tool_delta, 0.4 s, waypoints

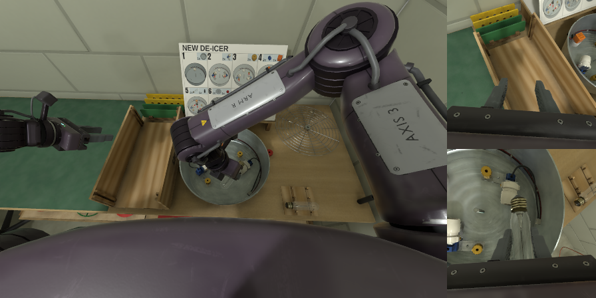R 35 548 226, 38 92 7, 79 -28 -54, 31. L -388 436 317, 34 77 55, 85 0 -53, 46. Base. Camera 687, 0 86 51, 100 0 0

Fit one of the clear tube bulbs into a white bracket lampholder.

R481469533495505522496 L500500500500500500500 B500499500
